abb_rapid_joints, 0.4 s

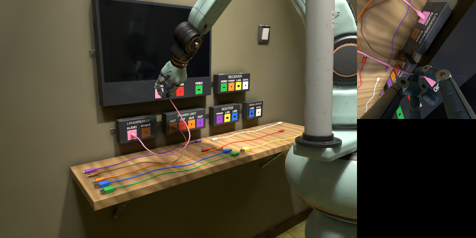R joints -34 21 116 108 -23 -82, 501 242 1036, 59 0 -81, 81 0 59, 14, tips 0 29 102, 8 0 142, -9 -1 142. Torso joints 312. Base. Camera -368 763 1171, 81 -54 -22, -56 -83 -1
MoveAbsJ [-34.2,20.5,116.4,107.7,-22.6,-82.1], vmax, fine, tool0;
g_MoveTo 14.2;
Set_thumb [0.0,28.6,102.0];
Set_index [7.8,-0.5,141.9];
Set_middle [-8.8,-0.8,141.6];
Set_torso [311.8];
Set_base [0.0,0.0,0.0];

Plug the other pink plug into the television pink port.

MoveAbsJ [-33.8,21.4,115.1,108.6,-22.5,-83.4], vmax, fine, tool0;
g_MoveTo 15.7;
Set_index [-9.4,-3.2,131.0];
Set_middle [8.3,-2.5,131.7];
Set_base [0.2,0.0,0.0];
